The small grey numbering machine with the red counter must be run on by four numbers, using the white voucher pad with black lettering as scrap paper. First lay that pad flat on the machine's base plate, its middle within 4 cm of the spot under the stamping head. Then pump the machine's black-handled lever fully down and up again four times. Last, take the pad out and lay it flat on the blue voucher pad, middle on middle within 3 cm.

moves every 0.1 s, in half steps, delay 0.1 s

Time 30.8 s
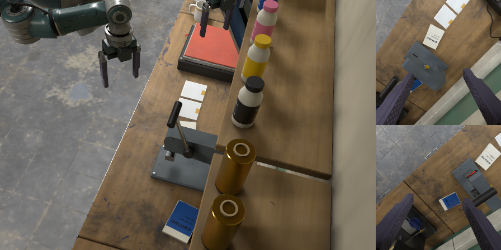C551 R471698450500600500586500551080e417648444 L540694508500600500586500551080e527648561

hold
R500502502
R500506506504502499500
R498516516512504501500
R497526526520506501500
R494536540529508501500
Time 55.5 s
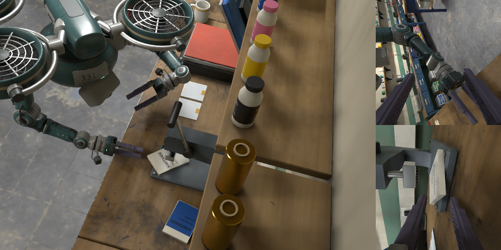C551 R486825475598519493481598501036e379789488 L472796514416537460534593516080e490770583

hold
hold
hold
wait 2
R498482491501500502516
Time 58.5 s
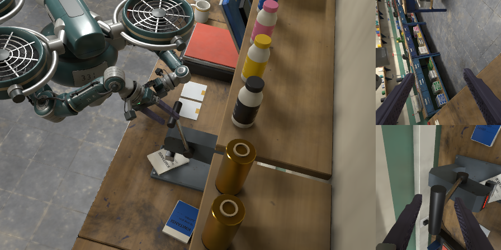C551 R511740450572570500431570518052e420727446 L472796514416537460534593516080e490770583

R530530497
R517516498
R506506500500500500500
hold
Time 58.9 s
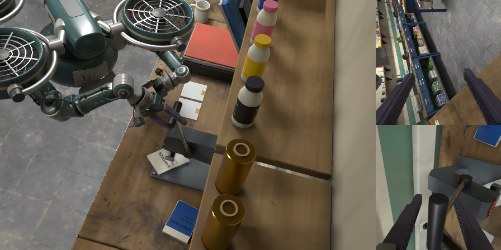C551 R516745450572570500432571518052e424729449 L472796514416537460534593516080e490770583

hold
hold
R500500500500500500460
R500500500500500500460
R500500500500500500460
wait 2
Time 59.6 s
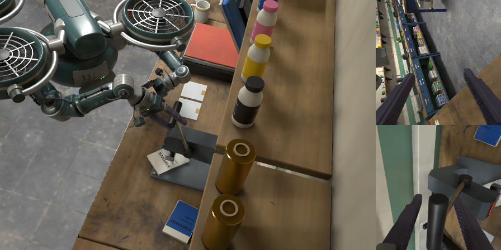C551 R516746450572570500431571518049e424729449 L472796514416537460534593516080e490770583

R500500500500500500460
R500500500500500500464
hold
hold
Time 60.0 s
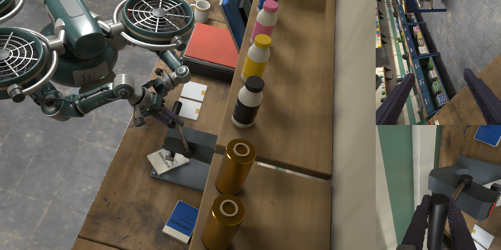C551 R516745450572570500432571518026e424729449 L472796514416537460534593516080e490770583

hold
R492504500498500493500
R476508504496500484500
R461516506492500473500
R450524510492500467500
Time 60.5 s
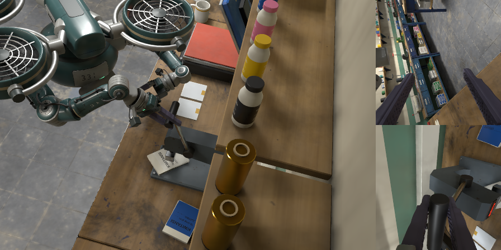C551 R514746451577564498437576516026e421732446 L473796514416537460534593516080e490770583

R446532511491500463500
R446538511491498463500
R448542511491498463500
R450546510491500465500
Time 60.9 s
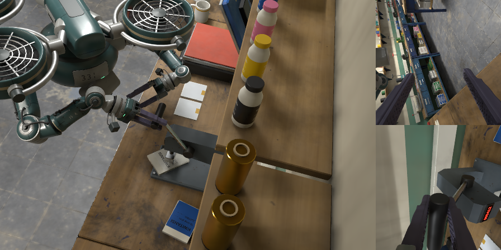C551 R503751453592539495461592510026e403750441 L473796514416538460534593517080e490770583

R452550508491500465500
R457554507491500465500
R461558506491502465500
R464560505491502465500
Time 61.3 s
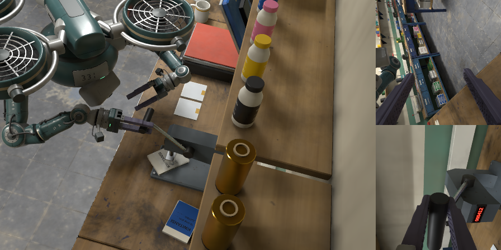C551 R495760456599511493489599503026e385769448 L473796514416538460534593516080e490770583

R470560505492500467500
R477554502494500476500
R485544500498500485500
R492528498499502496500
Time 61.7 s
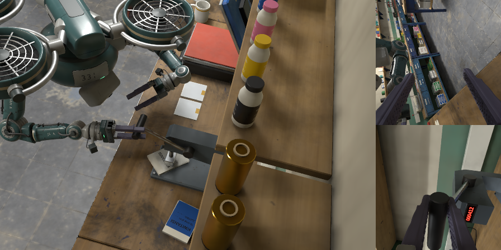C551 R489769457599487493513599497026e375781465 L473796514416538460534593516080e490770583

hold
hold
R503506495504502516500
R512488493508502527500
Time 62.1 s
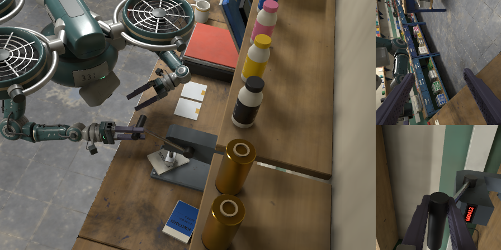C551 R489769457599485493514599496026e375782467 L473796514416537460534593516080e490770583

R523470490509502535500
R530462487510500540500
R535460486512500540500e566426420
R539462485512500542500
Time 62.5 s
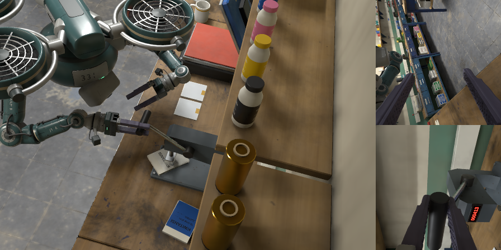C551 R494761456599511493489599503026e380773452 L472796514416537460533593516080e490771583

R541466484510502542500
R544468482510502542500
R546472483510502540500
R550474482510502542500
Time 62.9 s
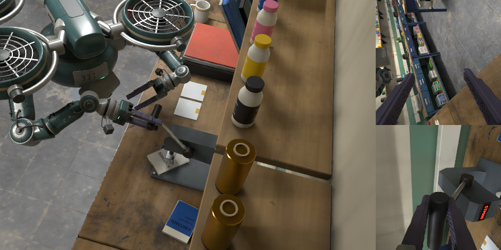C551 R502752454592539495461592510026e397754441 L472796514416537460534593516080e490771583

R553476481510502542500
R553480481508502539500
R544488482506502533500
R533494486504502524500
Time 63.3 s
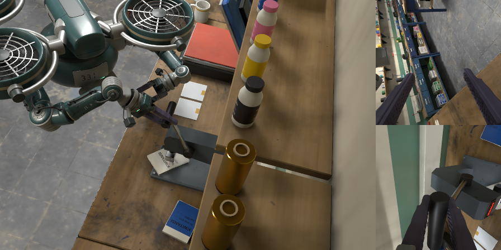C551 R513746451577564499437576516026e416734443 L472796514416537460534593516080e490771583

R504504493499502504500
R475514500496502484500
R455524505492500469500
R447532507491500465500
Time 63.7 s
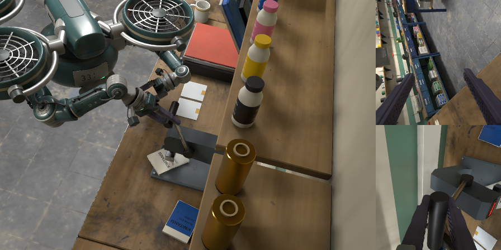C551 R513746451578562498439578516026e419731445 L473796514416537460534593516080e490771583

R444540508491500463500
R447544507491500463500
R449548505491500465500
R453552505491500465500
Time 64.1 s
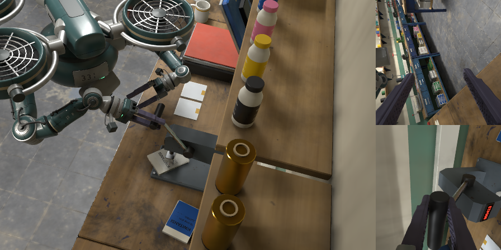C551 R502752454593536494465593509026e400750440 L473796515416538460534593517080e490771583

R455556505491500465500
R458560504493502465500
R463564501493502465500
R467564500492502467500
